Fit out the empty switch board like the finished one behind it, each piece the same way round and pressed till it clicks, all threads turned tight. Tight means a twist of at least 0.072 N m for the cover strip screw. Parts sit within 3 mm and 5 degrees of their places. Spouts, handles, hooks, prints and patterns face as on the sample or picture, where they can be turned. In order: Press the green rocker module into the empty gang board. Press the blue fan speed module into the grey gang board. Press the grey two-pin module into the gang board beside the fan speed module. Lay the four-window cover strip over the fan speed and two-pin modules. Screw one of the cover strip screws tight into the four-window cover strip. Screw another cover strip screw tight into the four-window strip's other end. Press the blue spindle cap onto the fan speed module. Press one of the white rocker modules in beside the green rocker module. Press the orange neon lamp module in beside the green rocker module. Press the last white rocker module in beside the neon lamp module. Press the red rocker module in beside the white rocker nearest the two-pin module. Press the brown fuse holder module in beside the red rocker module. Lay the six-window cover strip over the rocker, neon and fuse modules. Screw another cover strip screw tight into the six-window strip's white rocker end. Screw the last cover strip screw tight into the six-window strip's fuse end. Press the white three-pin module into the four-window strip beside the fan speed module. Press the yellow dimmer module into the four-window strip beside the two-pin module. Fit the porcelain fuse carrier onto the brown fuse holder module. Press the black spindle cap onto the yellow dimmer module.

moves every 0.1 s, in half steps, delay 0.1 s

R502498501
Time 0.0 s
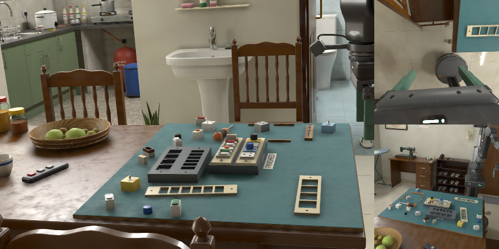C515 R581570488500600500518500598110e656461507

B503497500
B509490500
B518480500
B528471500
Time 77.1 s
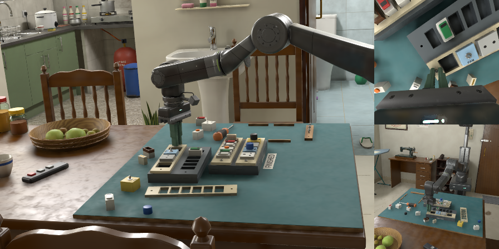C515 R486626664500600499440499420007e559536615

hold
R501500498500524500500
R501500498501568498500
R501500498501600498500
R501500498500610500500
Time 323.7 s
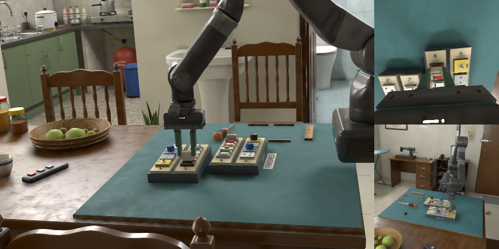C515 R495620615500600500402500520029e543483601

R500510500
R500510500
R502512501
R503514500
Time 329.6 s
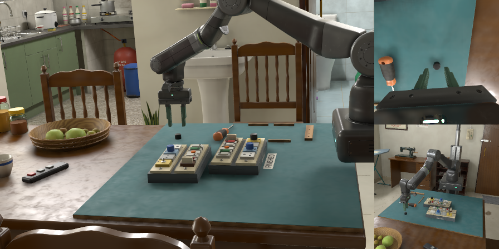C515 R486624713500600500402500520039e541513659

R500544500
R500544500
R501530498
R501514498
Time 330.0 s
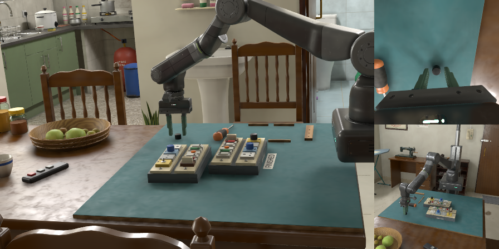C515 R486633713501600500402501520039e539520660

R501502498
hold
hold
R501498498500500500461
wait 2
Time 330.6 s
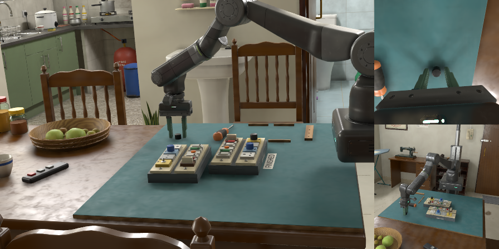C515 R485635713500600500402500520039e539521660

hold
hold
hold
hold
R501494496
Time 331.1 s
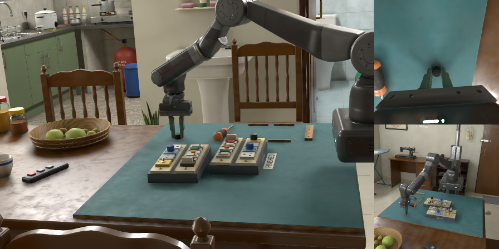C515 R485635714500600500402500520021e539521661

R501486493
R500470479
R498454459
R494438430
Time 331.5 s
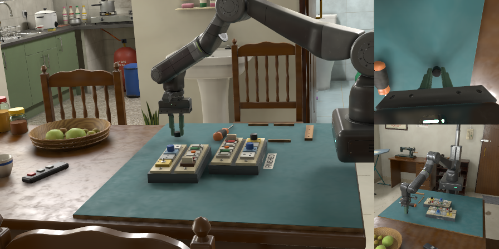C515 R485631711500600500402500520021e539518659

R492430407
R490434392
R489446386
R489466383
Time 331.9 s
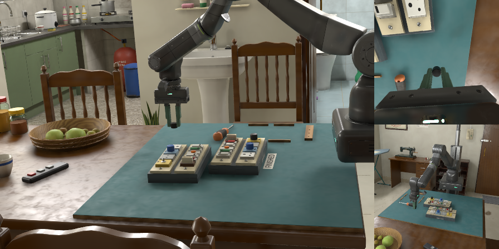C515 R483617690500600500402500520021e540502647

R491482384
R491494384
R489496383
R489498383
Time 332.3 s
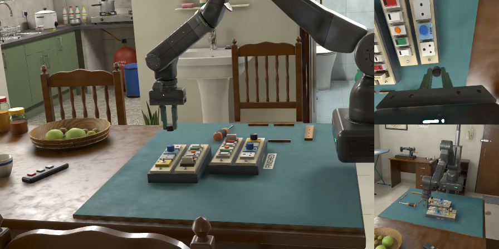C515 R481614666500600500402500520021e540493633

R491498384
R491500384
R489498386
R490498394
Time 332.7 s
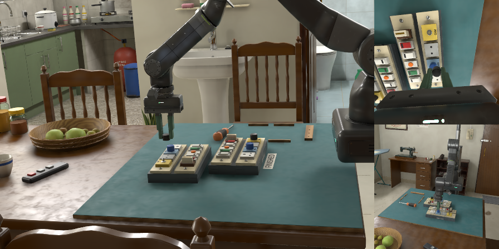C515 R479614640500600500402500520021e539489618

R492500407
R494510427
R496520446
R499520470
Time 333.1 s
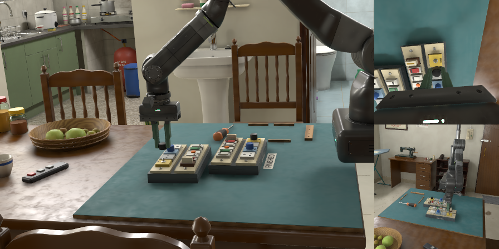C515 R477615622500600500402500520021e539488606

R500514487
R503506497
R501502498
hold
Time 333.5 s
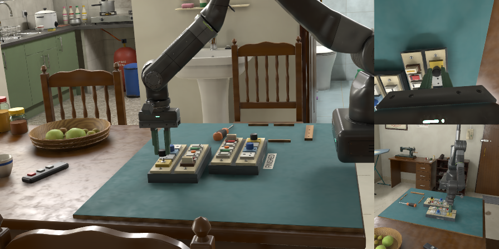C515 R477618619500600500402500520021e537491604

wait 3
R503498503
R503500505
hold
hold
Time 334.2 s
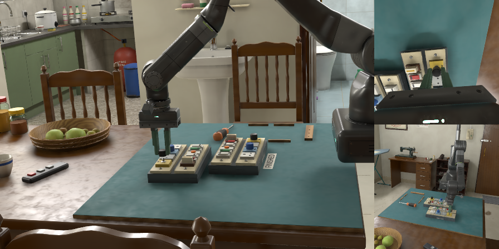C515 R477618619500600500402500520021e537491604

hold
R503502500
R503506500
R502510501
R500510500
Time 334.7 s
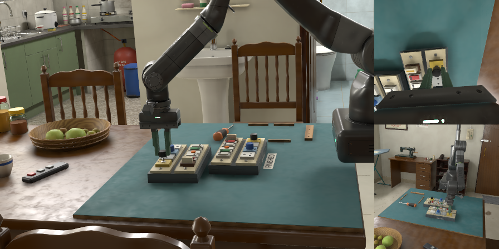C515 R477619619500600500402500520021e537491604

R501510498
R503510500
R503514500
R502518501
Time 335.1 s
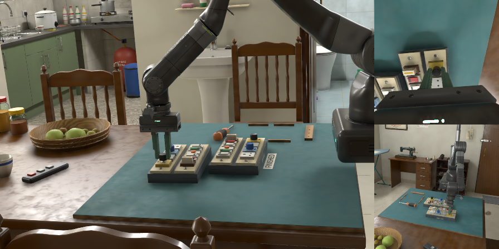C515 R477622619500600500402500520021e536493604

R503520500
R503526500
R501526498
hold
